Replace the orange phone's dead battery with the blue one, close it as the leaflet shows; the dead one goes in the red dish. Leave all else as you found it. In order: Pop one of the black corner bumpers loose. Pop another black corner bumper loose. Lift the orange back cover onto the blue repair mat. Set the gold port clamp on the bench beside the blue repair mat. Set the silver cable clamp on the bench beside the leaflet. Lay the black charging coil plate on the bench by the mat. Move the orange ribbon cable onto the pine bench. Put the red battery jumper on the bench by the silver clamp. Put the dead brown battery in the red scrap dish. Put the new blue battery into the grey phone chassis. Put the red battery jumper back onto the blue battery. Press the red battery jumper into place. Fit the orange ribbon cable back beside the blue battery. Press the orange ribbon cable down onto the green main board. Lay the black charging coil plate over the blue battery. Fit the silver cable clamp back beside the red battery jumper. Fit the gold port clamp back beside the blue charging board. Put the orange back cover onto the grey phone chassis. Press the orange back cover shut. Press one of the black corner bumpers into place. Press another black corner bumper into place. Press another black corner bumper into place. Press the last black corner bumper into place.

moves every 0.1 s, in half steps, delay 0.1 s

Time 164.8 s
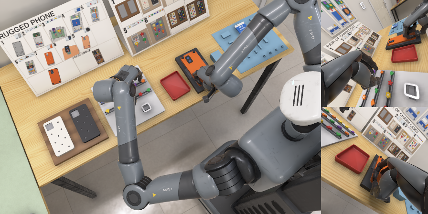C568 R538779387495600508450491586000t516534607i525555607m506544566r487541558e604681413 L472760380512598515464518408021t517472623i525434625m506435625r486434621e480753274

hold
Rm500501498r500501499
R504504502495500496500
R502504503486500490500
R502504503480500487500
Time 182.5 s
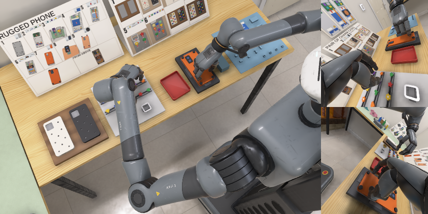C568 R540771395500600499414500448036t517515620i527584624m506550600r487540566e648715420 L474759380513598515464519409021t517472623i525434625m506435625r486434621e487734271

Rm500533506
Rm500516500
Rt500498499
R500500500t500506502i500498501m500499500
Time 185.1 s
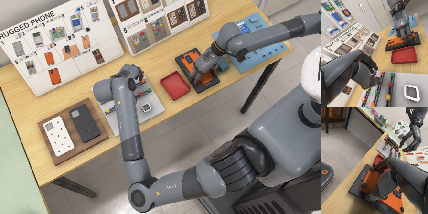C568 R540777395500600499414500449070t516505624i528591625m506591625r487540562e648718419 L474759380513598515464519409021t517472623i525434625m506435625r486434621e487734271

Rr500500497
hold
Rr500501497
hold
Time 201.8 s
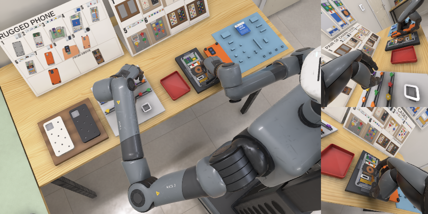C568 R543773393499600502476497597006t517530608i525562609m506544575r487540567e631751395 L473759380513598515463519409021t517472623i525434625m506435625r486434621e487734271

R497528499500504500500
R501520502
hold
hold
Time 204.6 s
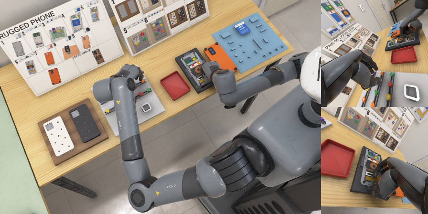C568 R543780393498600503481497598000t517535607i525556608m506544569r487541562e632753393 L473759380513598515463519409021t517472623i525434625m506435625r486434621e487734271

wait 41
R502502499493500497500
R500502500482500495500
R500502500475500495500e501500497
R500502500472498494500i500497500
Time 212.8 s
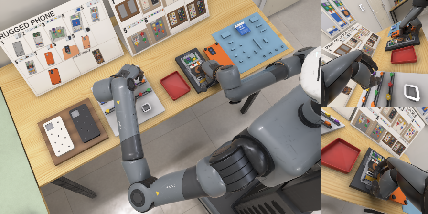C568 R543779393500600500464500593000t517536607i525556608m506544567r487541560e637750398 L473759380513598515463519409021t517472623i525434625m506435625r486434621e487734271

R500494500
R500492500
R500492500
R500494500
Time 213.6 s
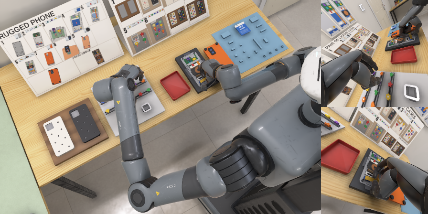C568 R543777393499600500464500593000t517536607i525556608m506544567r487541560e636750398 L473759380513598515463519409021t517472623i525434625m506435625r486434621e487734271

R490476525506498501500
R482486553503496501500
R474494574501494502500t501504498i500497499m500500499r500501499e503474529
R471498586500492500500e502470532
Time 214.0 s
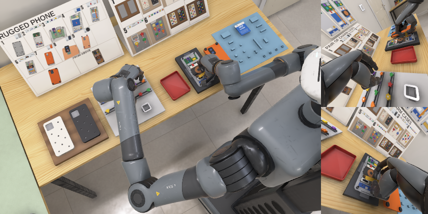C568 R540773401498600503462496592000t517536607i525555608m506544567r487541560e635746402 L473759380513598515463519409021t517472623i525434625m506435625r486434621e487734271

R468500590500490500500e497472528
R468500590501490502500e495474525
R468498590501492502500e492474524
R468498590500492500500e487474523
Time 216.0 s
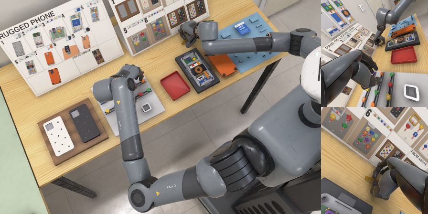C568 R524785446497600503449496586000t517536607i525555608m506544566r487542559e628738410 L474759380513598515463519409021t517472623i525434625m506435625r486434621e487734271

Rt500502499i500498499
Rt500501500i500499500
Rt500499500i500501500
Rt500498500i500502500
Rt500497500i500503500
Rt500497500i500503500
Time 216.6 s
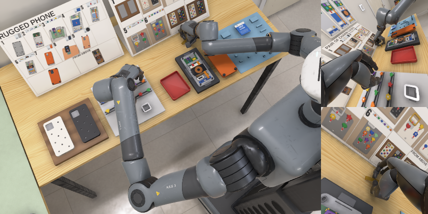C568 R524786446497600503449496586000t517535607i525557608m506544566r487542559e628738410 L474759380513598515463519409021t517472623i525434625m506435625r486434621e487734271

Rt500494500i501507500m500500502r500499502
Rm500500505r500499504
Rt500496501m500500506r500499505
Rm500500505r500499505
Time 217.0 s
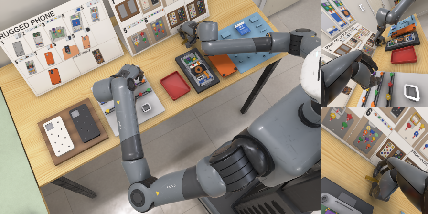C568 R524786446498600503449496586008t517529607i525563608m506544570r487541562e628738410 L473759380513598515463519409021t517472623i525434625m506435625r486434621e487734271

Rm500500504
hold
Rr500500501
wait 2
R500486500
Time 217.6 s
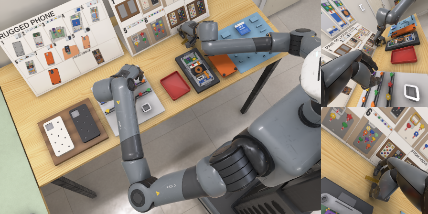C568 R524786446498600504449496586009t517528608i526564608m506544575r487540566e628738410 L473759380513598515463519409021t517472623i525434625m506435625r486434621e487734271

R500472500t501503499i500498499m500500499r500500499
R500466500t500502500i500498500m500500501r500500501
R502466499499500498500t500501500i500499500m500501500r500500501
R502466496t500503499i500497499m500500498r500500499e500486512
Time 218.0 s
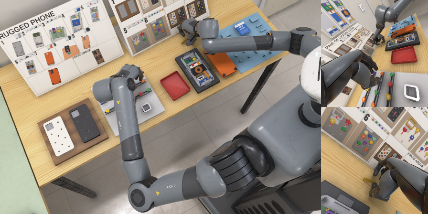C568 R524780446498600503449496586007t517530607i525563608m506544575r487540567e628736411 L473759380513598515463519409021t517472623i525434625m506435625r486434621e487734271

R504470488499504498500t500501500i500499501m500500499r500500499
R509482463498512501500t500499500i500499500
R514490434498520501500t501503499i500497499m500500499r500500499
R519496416500524500500t500499500i500499500m500500501r500500501
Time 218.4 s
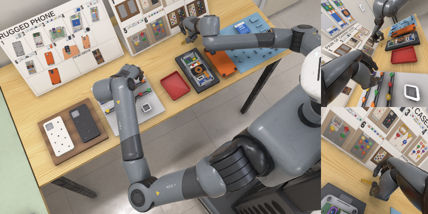C568 R525775440498600502454497589005t517531607i525561608m506544574r487540566e628737410 L473759381513598515463519409021t517472623i525434625m506435625r486434621e487734271

R521500408501528497500t500503499i500498499m500499500r500500499
R521502408501528497500t499500501i500502501m500500502r500500501e484528472
R520502413499526498500t500500501m500500501e482526473
R515512435499520498500e486522475
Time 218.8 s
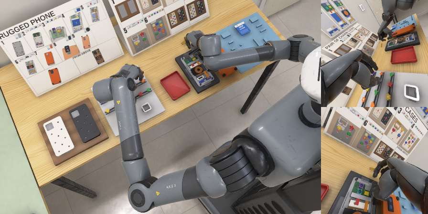C568 R529774421499600503473496596003t517532607i525560608m506543575r487540566e626744404 L473759380513598515463519409021t517472623i525434625m506435625r486434621e487734271

R508518461499512498500
R503514483500506500500
R501506494
hold
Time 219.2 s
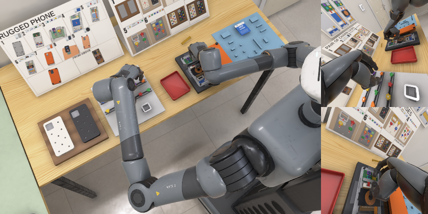C568 R531777413499600503481497598004t517532607i525561609m506544575r487540567e625746402 L473759380513598515463519409021t517472623i525434625m506435625r486434621e487734271

hold
R500504500
R500506500499500498500
R501508502
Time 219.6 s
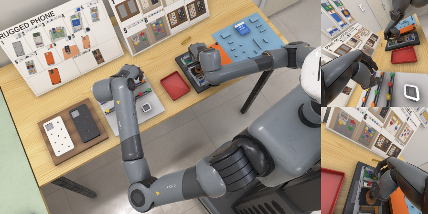C568 R531778413500600503481497598004t518532607i525561609m506544575r487540567e625746401 L473759380513598515463519409021t517472623i525434625m506435625r486434621e487734271

R501508502
R500508500
R500508500
hold
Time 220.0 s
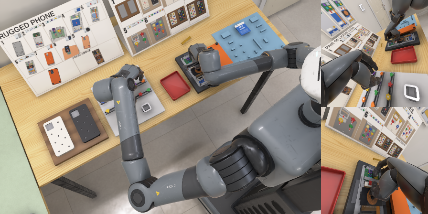C568 R531779413500600503481497598004t517532607i525561609m506544575r487540567e625746401 L474759380513598515463519409021t517472623i525434625m506435625r486434621e487734271

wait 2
Rt500504501i500496501
hold
Ri500495500
Rt500503500i500494499
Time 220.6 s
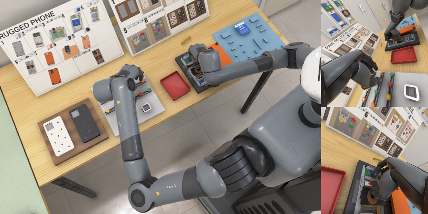C568 R531779413500600503481497598000t518535608i525558609m506544575r487540567e625746401 L474759380513598515463519409021t517472623i525434625m506435625r486434621e487734271

Rt500503500
Ri500499500
Rt500500499i500498499
Rt500502498i499496497m500500498r500500499
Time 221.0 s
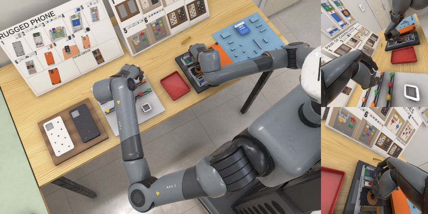C568 R531779414500600503481497598000t518537607i525555609m506544575r487540567e625746401 L474759380513598515463519409021t517472623i525434625m506435625r486434621e487734271

Rm500500497r500500497
Rt500503499m500500497
Rm500500497r500500497
Rm500500497
Rr500501498
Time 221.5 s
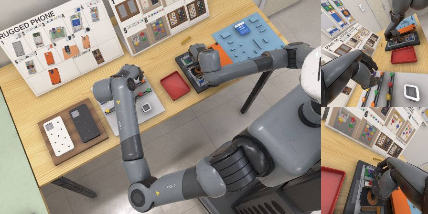C568 R531780414500600503481497598000t517537607i525555608m506544571r487540563e625746401 L473759380513598515463519409021t517472623i525434625m506435625r486434621e487734271

hold
R502502499494498499500
R500502500485498495500
R500502500477500494500
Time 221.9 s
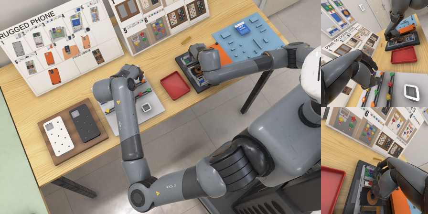C568 R531780414501600498480503598000t517537607i525555608m506544569r487541562e625746401 L473759380513598515463519409021t517472623i525434625m506435625r486434621e487734271

R500502500475500495500
R500502500481500496500
hold
hold
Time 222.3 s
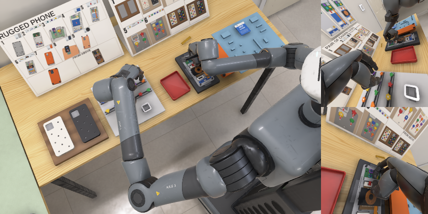C568 R531779413503599485481516597000t517537607i525554608m506544569r487541562e624747401 L474759380513598515463519409021t517472623i525434625m506435625r486434621e487734271

R502506496508500502500t501502499i500498500
R502504496519500504500t500501500i500499500
R502504496524500504500t500499500i500501500
R502502496524500504500t500498500
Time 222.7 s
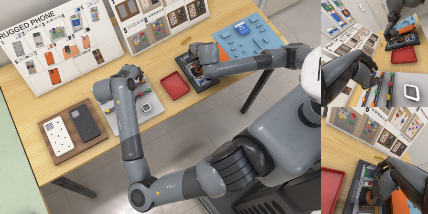C568 R531779413501600496481504598000t517537607i525555608m506544569r487541562e625747401 L473759380513598515463519409021t517472623i525434625m506435625r486434621e487734271

Rt500497500i500502499
R500502500504498499500t500497500i500503500
R501500502500490500500t500497500i500504500
R501498502497482499500e517488515
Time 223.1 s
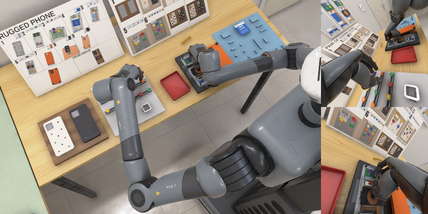C568 R531780413500600502479498598000t517535607i525557608m506544569r487541562e625747401 L473759380513598515463519409021t517472623i525434625m506435625r486434621e487734271

R500498500496478501500t500497501i500501500
R498498501496478501500m500500501r500500501
R498498501497486499500t500499500i500501500m500500503r500499503
Ri500501501m500500504r500499503
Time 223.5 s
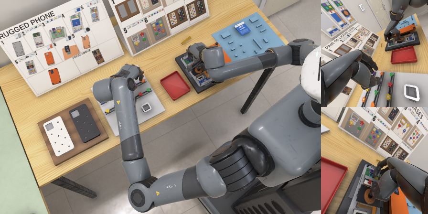C568 R531779414501600500464501593003t517532607i525560608m506544570r487541563e629744404 L474759380513598515463519409021t517472623i525434625m506435625r486434621e487734271

Rr500499503
Rm500500502r500500502
Rt501503500i500498500m500500502r500500502
Rt500505500i499495500
hold
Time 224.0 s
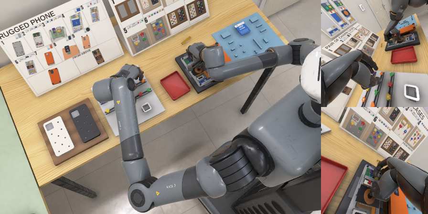C568 R531779414501600500464501593002t517533607i525559609m506543574r487540566e629744404 L473759380513598515463519409021t517472623i525434625m506435625r486434621e487734271

Rt500503500i500495500
Rt500503500i499495500
Ri500500501
Rt501500499i500499499
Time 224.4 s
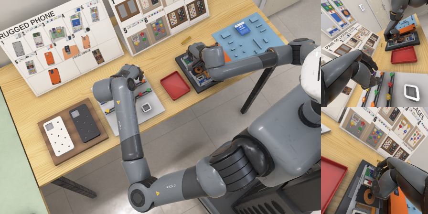C568 R531779414500600500464501593000t517536608i525555610m506544575r487540567e629744404 L473759380513598515463519409021t517472623i525434625m506435625r486434621e487734271

Rt501502498i500497497m500500497r500500497
hold
Rt501503499i500496498m500500497r500500497
Rm500500497r500500497
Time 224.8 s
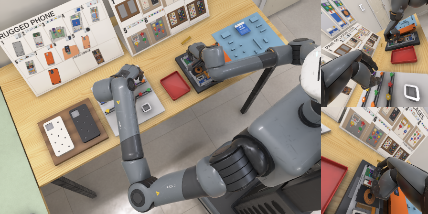C568 R531779414501600499464501593000t517536607i525555608m506544572r487540564e629744404 L473759380513598515463519409021t517472623i525434625m506435625r486434621e487734271

Rm500500497r500500497
Rm500500497r500500497
Rm500500497r500501498
hold
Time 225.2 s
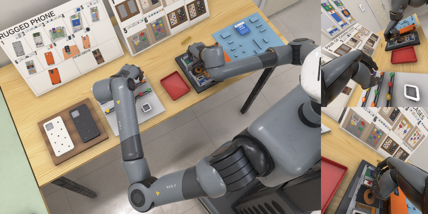C568 R531779414501600499464501593000t517536607i525555609m506544569r487540560e629744404 L473759380513598515463519409021t517472623i525434625m506435625r486434621e487734271

hold
R502498499
R502494499
R500492500i500496498m500501499r500501499
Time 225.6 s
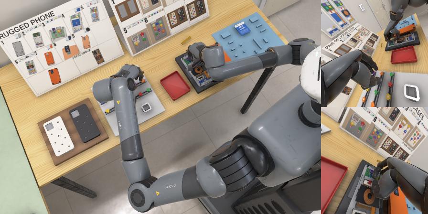C568 R531779414501600499464501593000t517537607i525555609m506544567r487541560e629744404 L473759380513598515463519409021t517472623i525434625m506435625r486434621e487734271

R500492500t501504498i500495498m500501498r500501498
R500494500t501503499i500496499
hold
Rr500500501
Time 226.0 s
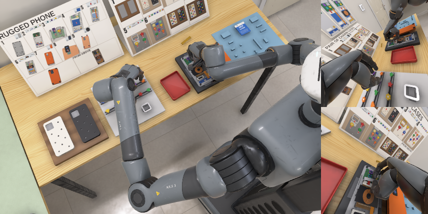C568 R531778414501600499464501593000t517537608i525553609m506545565r487542558e629744404 L474759380513598515463519409021t517472623i525434625m506435625r486434621e487734271

Rm500500501
R500498500
R494490509504498502500
R484482520507498503500
R470486541507496503500
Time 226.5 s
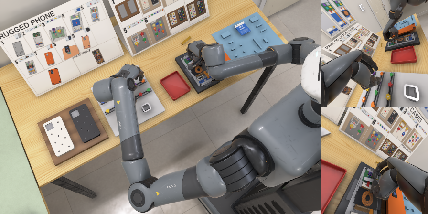C568 R529776416499600502463498593000t517536608i524553609m506545566r487542559e628743405 L474759380513598515463519409021t517472623i525434625m506435625r486434621e487734271

R454496561503494501500
R446500571500494500500e464474521
R446500574501494502500e461472521
R449500572501494502500e462474515
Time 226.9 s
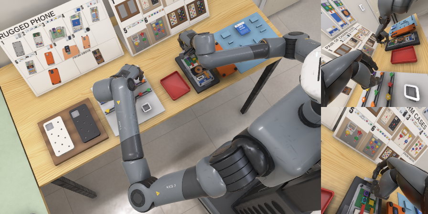C568 R518775431499600503459497591000t517536608i524553609m506545566r487542559e620738409 L473759380513598515463519409021t517472623i525434625m506435625r486434621e487734271

R455502563501494502500
R470514541501496502500
R487526520
R497534507501498502500
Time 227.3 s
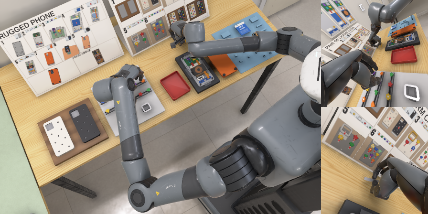C568 R512778440499600503456496590000t517536608i524553609m506545566r487542559e614735410 L473759380513598515463519409021t517472623i525434625m506435625r486434621e487734271

R501534502
R500526500
R500518500
R500514500
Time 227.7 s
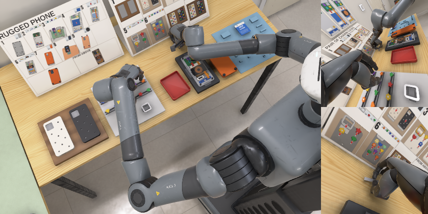C568 R511784440499600504456496590000t517536608i524553609m506545566r487542559e614737408 L473759380513598515463519409021t517472623i525434625m506435625r486434621e487734271

R502512499
hold
Rt500504498i500497498
hold
